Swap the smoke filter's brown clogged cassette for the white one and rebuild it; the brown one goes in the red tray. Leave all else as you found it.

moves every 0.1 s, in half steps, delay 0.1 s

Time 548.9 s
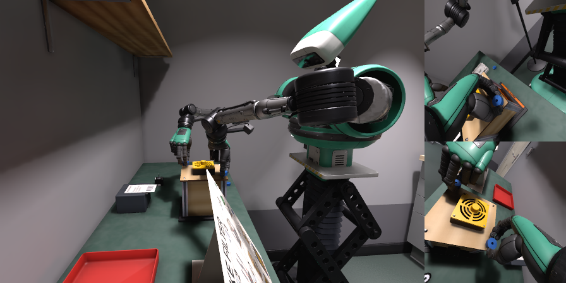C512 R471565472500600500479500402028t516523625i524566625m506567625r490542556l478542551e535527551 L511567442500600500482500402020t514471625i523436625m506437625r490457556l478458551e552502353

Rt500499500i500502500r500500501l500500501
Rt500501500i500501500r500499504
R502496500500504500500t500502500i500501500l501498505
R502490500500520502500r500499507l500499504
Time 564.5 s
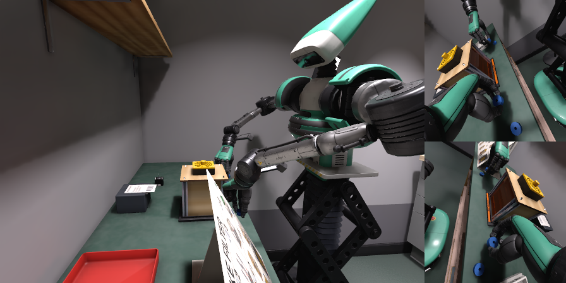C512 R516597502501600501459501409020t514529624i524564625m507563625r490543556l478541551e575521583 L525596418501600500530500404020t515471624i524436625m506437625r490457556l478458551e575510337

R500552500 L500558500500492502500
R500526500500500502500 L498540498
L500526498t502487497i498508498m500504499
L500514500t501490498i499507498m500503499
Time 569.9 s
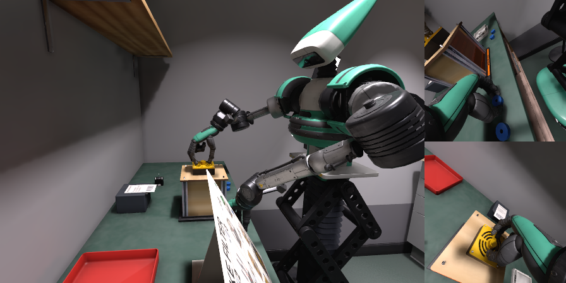C512 R490561457500600500400500490030t515524624i524570625m507569626r490540566l478540559e533534541 L524609418500600500534500406019t514471624i524437625m506437625r490457556l478458551e572514339

Rt500512500i500488500m500488500
Rt500505499i500497499m500497499
Rt501510496i499497498m499498497r500500498l501500498
Rt502518493i499495497m499495496r500500497
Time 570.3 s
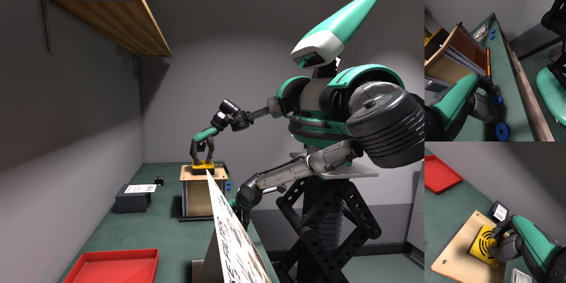C512 R491561457500600500400500490016t515531624i524562624m506562624r490540565l478540559e533534541 L525609418500600500534500406019t514471624i524437625m506437625r490457556l478458551e572514339

R498492500t502518494i499494498r500500497l501500497
R496474500t502518494i499494499m500493498r500500497
R496462500r500500497l500500498
R498464500i499492498m500491497r500500497l500500498
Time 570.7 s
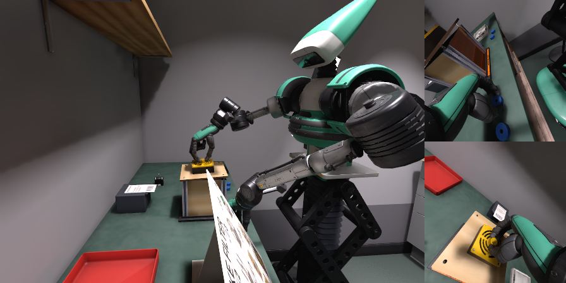C512 R490557457500600500400500490012t516534623i523562625m506562625r490540562l479540556e533533540 L524609418500600500534500406019t514471624i524437625m506437625r490457556l478458551e572514339

R499468508t501516495i499491497m500490496r500500497l500501498
R500466524m500490496r500501497l500501498
R502470552i498491497l500501498
R501484584e536486577
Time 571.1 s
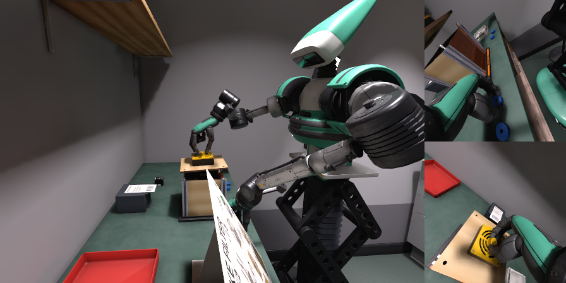C512 R490551462499600500400499490012t515534623i524560624m507561624r490541558l479541553e533531544 L524609418500600500534500406019t515471624i524437625m506437625r490457556l478458551e572514339

R503496607t501518494m499490496r500501498l500501498e554484597
R502498615e566480600
R504500615e574476595
R502498613r499501499
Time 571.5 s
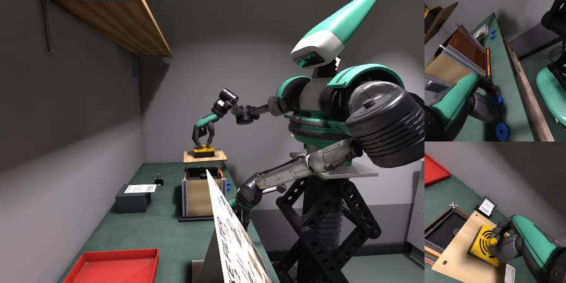C512 R491551485499600500400499490012t515534624i523560624m506561625r490541556l478542551e546527565 L524609418500600500534500406019t514471624i524437625m506437625r490457556l478458551e572513339

R503498611500500498500
R502498613
R502500613
R502500613
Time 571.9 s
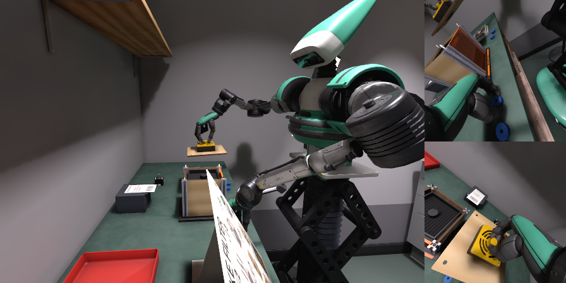C512 R491551509500600500401500490012t515534624i523560625m506561625r490542556l478542551e566517580 L524609418500600500534500406019t514471624i524437625m506437625r490457556l478458551e572513339

R504498613
R502498613
R502498613
R502498613500500498500
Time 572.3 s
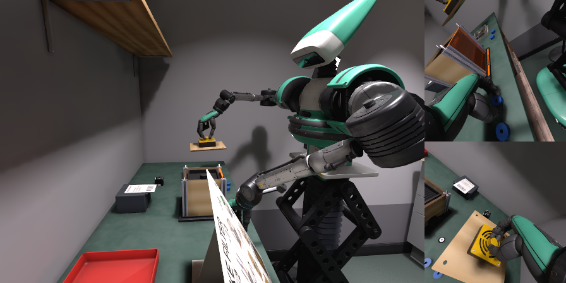C512 R492551532499600500400499490012t515534624i523560624m506561625r490542556l478542551e585502587 L524609418500600500534500406019t514471624i524437625m506437625r490457556l478458551e572513339

R502502613e562452501
R503508611
R505516611
R505528607
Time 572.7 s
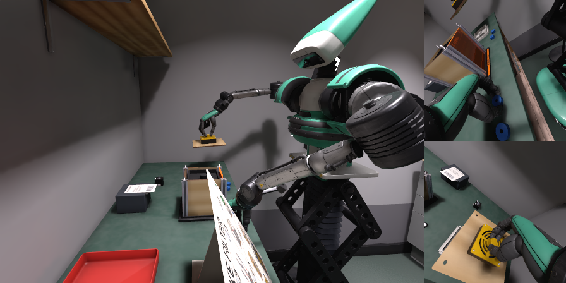C512 R493552556500600500400500490012t515534624i523560624m506561625r490542556l478542551e596493586 L524609418500600500534500406019t514471624i524437625m506437625r490457556l478458551e572514339

R503544601
R502558593
R503574579
R503588562500500500500
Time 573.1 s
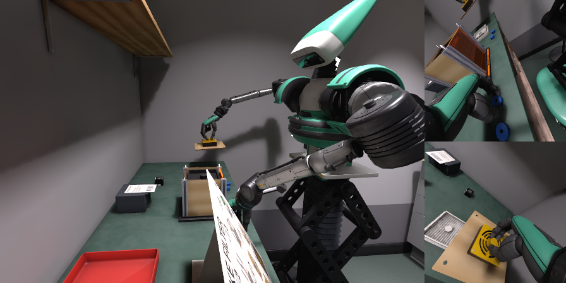C512 R493567577500600500400500491012t515534624i523560624m506561625r490542556l478542551e597492586 L524609418500600500534500406019t514471624i524437625m506437625r490457556l478458551e572514339

R502598546
R501604532
R502604520
R503600508
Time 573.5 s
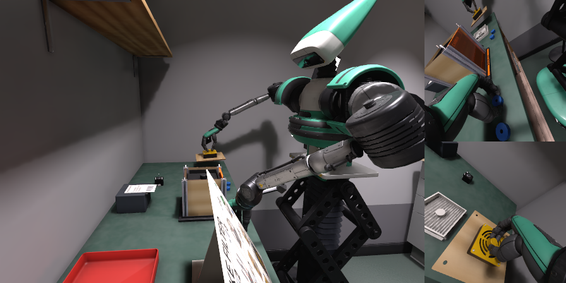C512 R493586584500600500400500491012t515534624i523560624m506561625r490542556l478542551e591499587 L524609418500600500534500406019t514471624i524437625m506437625r490457556l478458551e572514339

R502580500
R500552498
R500526500
R500510500
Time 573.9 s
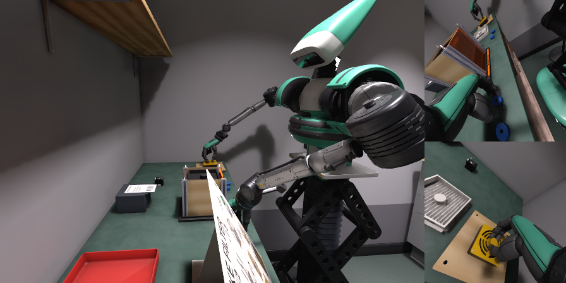C512 R493598584500600500400500491012t515533624i523560624m506560624r490542556l478542551e587504587 L524609418500600500534500406019t514471624i524437625m506437625r490457556l478458551e572514339

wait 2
Rt501509497i499496499m500495498
Rt500501500i500500501m500499500
Rt500499500i500501500m500501500
Rt500499500i500502500m500502500
Rt500498500m500502500
Rt500498500i500503500m500503500
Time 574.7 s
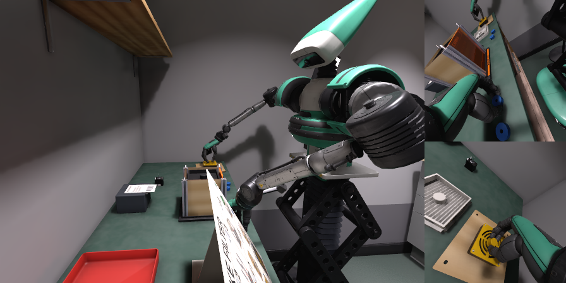C512 R493598584499600500400499491016t515531624i523562625m506563625r490542556l478542551e587504587 L524609418500600500534500406019t514471624i524437625m506437625r490457556l478458551e572514339

Rt500490500i500511500m500510500r500500503l501498502
Rt500488500i500514500r500499503l501497503
Rt500487500i500514501m500506501r500498507l500499504
Rt500493500i501510501r500499505l500499503
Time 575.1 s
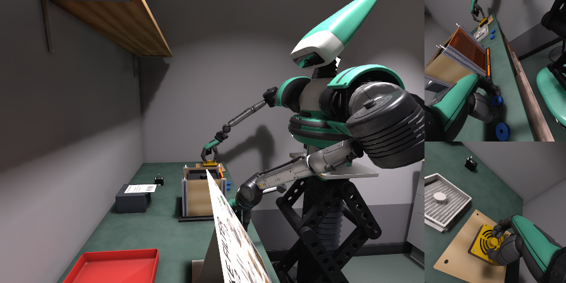C512 R493598584500600500400500491037t515520624i523572624m506572625r490541560l479539554e587504587 L525609418500600500534500406019t514471624i524437625m506437625r490457556l478458551e572514339

R498494498t501500500i501508501
R498478500t500503500m501501500r500500502l500500502
R498450500i500499500r500500502l501500502
R498422496t500502500i500494500r500500502
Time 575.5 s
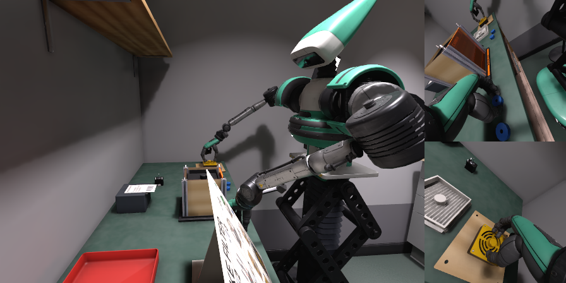C512 R493594584500600500400500491041t515520624i524579625m507573625r490540564l478539557e589502587 L524609418500600500534500406019t514471624i524437625m506437625r490457556l478458551e572514339

R497404486i500493500r500500502l501500502 Lm500504499
R496396474
R498400454l500500502e530472497
R498412434l500500501e522484498
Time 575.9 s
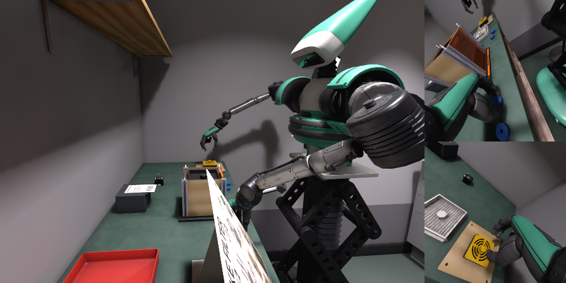C512 R493573579499600500400500491036t515521624i524573625m507573625r490540566l479539559e595494587 L524609418500600500534500406020t514471624i524437625m506437625r490457556l478458551e572514339

R495430415
R494450401
R495472391
R496486387500502500500
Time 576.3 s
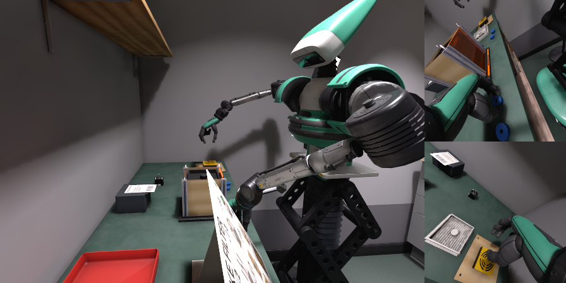C512 R493562559500600500400500490036t515521624i524572625m507573625r490540566l479539560e595494587 L524609418500600500534500406020t514471624i524437625m506437625r490457556l478458551e572513339

R496496385
R496498385
R496498385
R496500385
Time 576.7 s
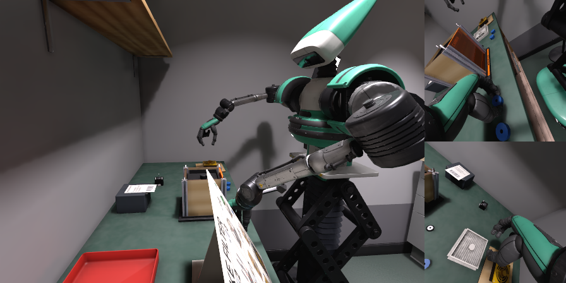C512 R492561535500600500400500491036t515521624i524572625m507573625r490540566l479539560e585502587 L524609418500600500534500406020t514471624i524437625m506437625r490457556l478458551e572513339

R496500385
R496498385
R498498385
R498500385e410570448
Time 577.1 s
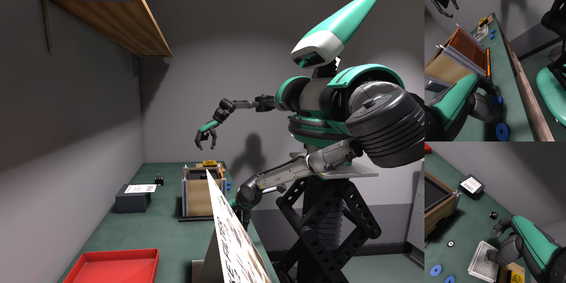C512 R492561511501600500400500491036t515521624i524572625m507573625r490540566l479539560e568518581 L524609418500600500534500406020t514471624i524437625m506437625r490457556l478458551e572513339

R498500383500500502500e409560438
R496500383
R496500385
R498500385
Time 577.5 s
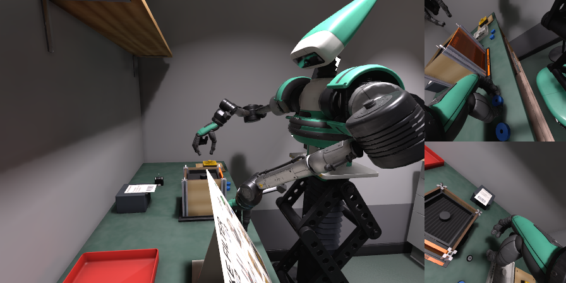C512 R491561487500600500400500491036t515521624i524572625m507573625r490540566l479539560e550530566 L524609418500600500534500406020t514471624i524437625m506437625r490457556l478458551e572514339

R498500385
R498500385
R499500400e449510411
R499498422
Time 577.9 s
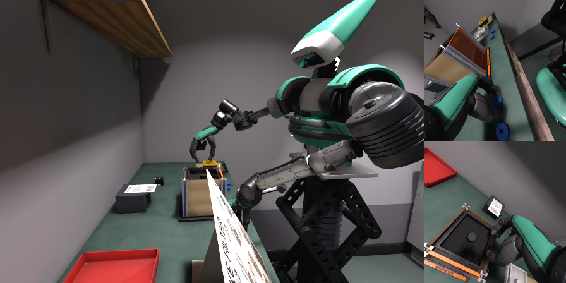C512 R491562463501600500400501491036t515521624i524572625m507573625r490540566l479539560e536535546 L524609418500600500534500406020t514471624i524437625m506437625r490457556l478458551e572514339

R498498452
R500500480
hold
hold
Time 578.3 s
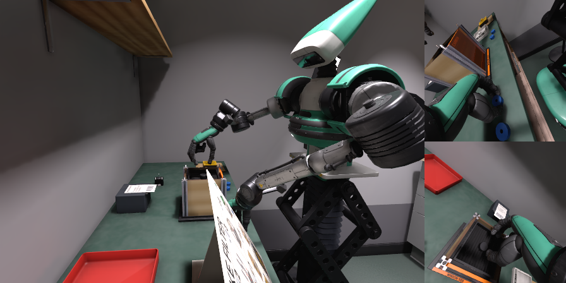C512 R490561457500600500400500491036t515521624i524572625m507573625r490540566l479539560e534535540 L524609418500600500534500406020t514471624i524437625m506437625r490457556l478458551e572513339

hold
hold
R500518500500498500500
R500536502
R500550502
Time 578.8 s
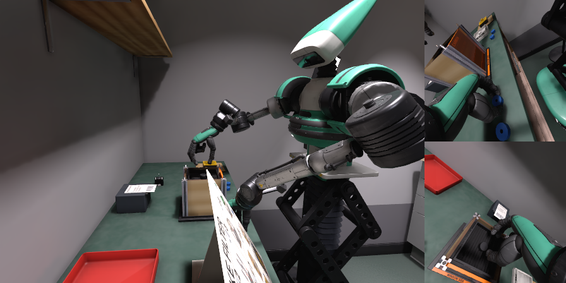C512 R491564457500600500400500490036t515521624i524572625m507573625r490540566l479539560e535537541 L524609418500600500534500406020t514471624i524437625m506437625r490457556l478458551e572513339

R498552502
R500544500
R500530500
R500514500 Lt504485496i499509497
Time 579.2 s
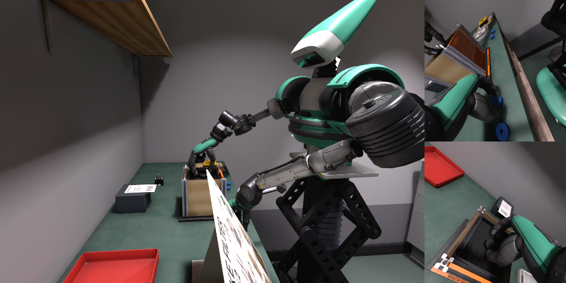C512 R490573457500600500400500490036t515521624i524572625m507573625r490540566l479539560e537540542 L524609418500600500534500406020t514471624i524437625m506437625r490457556l478458551e572513339

hold
R500500500
hold
Rt500502500i500497500m500497500
Rt500507500i500492500m500492500
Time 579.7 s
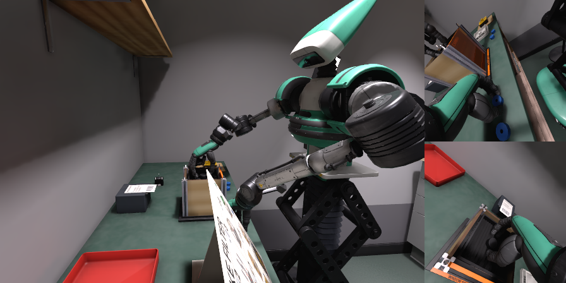C512 R490575457500600500400500490035t515521624i524572625m507572625r490540566l479539560e537540542 L524609418500600500534500406020t515471624i524437625m506437625r490457556l478458551e572513339

Rt500511500i500489500m500489500
Rt500502500i500499500m499499500
Rt500506499i499499499m499499499r500500498l500500499
Rt501511497i499497498m499497498r500500497l501500497
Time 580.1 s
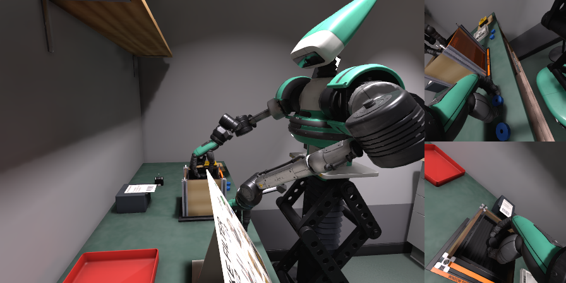C512 R490575457500600500400500490023t515527624i524566625m506566625r490540566l478539559e537540542 L524609418500600500534500406020t515471624i524437625m506437625r490457556l478458551e572513339

R500496500t501513496i499494498m500495498r500500497
R500482500t501514496i499493498m500494498r500500497l501501497
R498466500r500500497
R498446500t501512497m500494498r500500497l500500498e484476497
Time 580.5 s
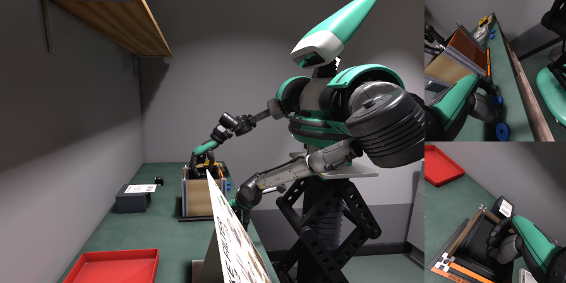C512 R490572457500600500400500490019t515530624i523565625m506564624r490540562l479540556e537539542 L524609418500600500534500406020t515471624i524437625m506437625r490457556l478458551e572513339

R498434500r500500497l500500498
R498440500l500500498
R498456502r500501497l500501498
R495466512
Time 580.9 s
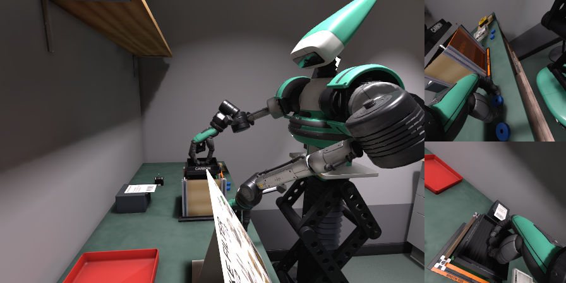C512 R490560457500600500400500490019t515530624i523564625m506564624r490540559l479540553e534535541 L524609418500600500534500406020t515471624i524437625m506437625r490457556l478458551e572514339

R487468529
R475478560r500501499l500501499
R462492589
R457500605
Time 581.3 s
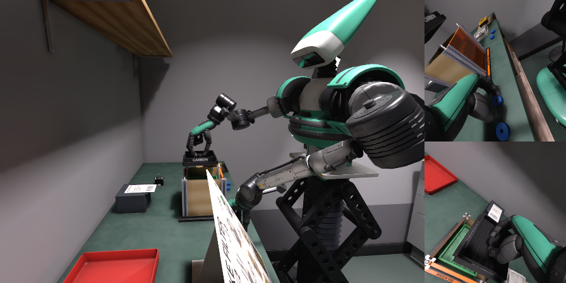C512 R485556469500600500400500490019t515530624i523564625m506564624r490542557l478541552e537532550 L524609418500600500534500406020t515471624i524437625m506437625r490457556l478458551e572514339

R455500607r499501499l500501499e542478572
R455500605e543474566
R455498603502500500500e543476560
R455500603e542478552
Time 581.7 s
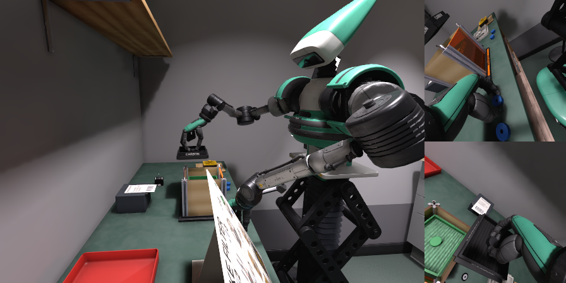C512 R476556491500600500400500490019t515530624i523564625m506564624r490542556l478542551e546528564 L524609418500600500534500406020t515471624i524437625m506437625r490457556l478458551e572514339

R455500605
R455500605500500500500
R457500603
R457504603
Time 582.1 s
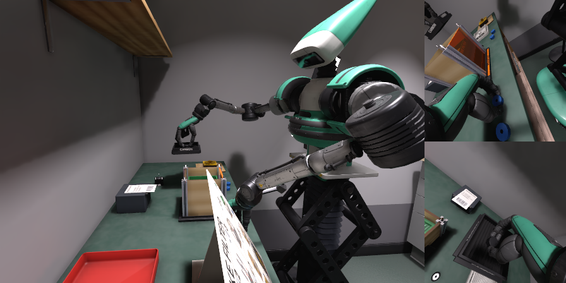C512 R465556516500600500401500490019t515530624i523564625m506564624r489542556l478542551e553524571 L524609418500600500534500406020t515471624i524437625m506437625r490457556l478458551e572514339

R457510603500500500500 Lt502485496m499504499
R457522601
R458534597
R462550589
